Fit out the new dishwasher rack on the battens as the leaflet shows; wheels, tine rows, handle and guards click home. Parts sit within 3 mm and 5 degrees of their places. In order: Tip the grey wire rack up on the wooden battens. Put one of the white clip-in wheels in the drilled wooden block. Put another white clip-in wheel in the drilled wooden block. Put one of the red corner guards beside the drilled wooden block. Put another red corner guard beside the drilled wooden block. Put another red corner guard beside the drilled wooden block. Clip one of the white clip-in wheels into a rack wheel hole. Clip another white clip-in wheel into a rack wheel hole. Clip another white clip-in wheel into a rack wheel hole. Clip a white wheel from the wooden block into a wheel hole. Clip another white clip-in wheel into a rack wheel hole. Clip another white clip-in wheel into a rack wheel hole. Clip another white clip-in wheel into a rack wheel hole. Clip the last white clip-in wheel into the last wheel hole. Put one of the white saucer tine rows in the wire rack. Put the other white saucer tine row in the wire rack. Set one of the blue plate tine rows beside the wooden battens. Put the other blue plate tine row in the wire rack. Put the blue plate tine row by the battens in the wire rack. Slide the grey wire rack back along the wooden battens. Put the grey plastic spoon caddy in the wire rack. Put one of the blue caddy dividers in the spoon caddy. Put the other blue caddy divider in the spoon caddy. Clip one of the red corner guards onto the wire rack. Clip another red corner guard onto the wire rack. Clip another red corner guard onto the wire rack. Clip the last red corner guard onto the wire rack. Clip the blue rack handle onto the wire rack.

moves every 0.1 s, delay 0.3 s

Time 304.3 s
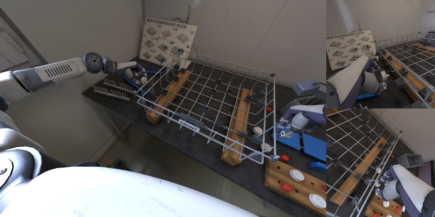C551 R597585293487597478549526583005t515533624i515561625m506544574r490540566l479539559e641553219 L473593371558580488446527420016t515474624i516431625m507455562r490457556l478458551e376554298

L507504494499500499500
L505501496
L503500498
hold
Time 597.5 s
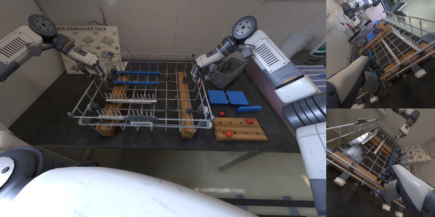C551 R545584360500600500400500502026t516526624i524571624m506563624r490540559l478541553e600561293 L420584363501600500400501502025t515473624i523434625m506432625r490459559l478460554e372551291

Rr500500502 Lr500500502l500500503
Rr500500502 Lr500500501l501500502
Rr500500502
Rr500500502
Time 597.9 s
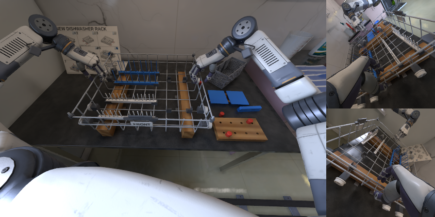C551 R545584360500600500400500502035t515522624i524573625m506572625r490540563l478540558e600561293 L420584363501600500400501502035t515478624i524428625m506428625r490460565l478460557e372552291

Ll500501501
hold
R500498500 L500498500
R500495500 L500495500
R500489500 L500489500
R500483500 L500483500
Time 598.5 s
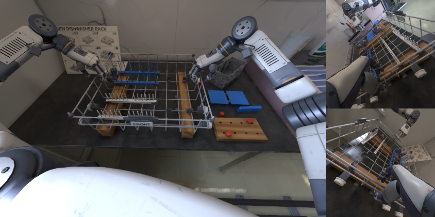C551 R545584360500600500400500502035t515522624i524572625m506572625r490540566l478539559e600561293 L420584363501600500400501502035t515478624i524428625m506428625r490460566l478461560e372552291

R500478500 L500478500
R500475500 L500475500
R500476500 L500476500
R500482500 L500482500
